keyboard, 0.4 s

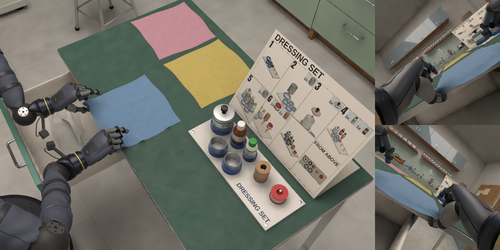R -219 1056 688, 60 65 47, 51 -76 40, 41, tips 15 8 124, 15 85 126, 6 44 74, -10 40 66, -22 39 60. L -324 1055 847, 68 64 36, -57 77 -30, 41, tips 15 -8 124, 15 -85 126, 6 -43 74, -10 -40 66, -22 -39 60. Base. Camera 1895, 0 82 58, 100 0 0

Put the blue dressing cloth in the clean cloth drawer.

R> a1 r10 s1 x1 L> a2 r10 s1
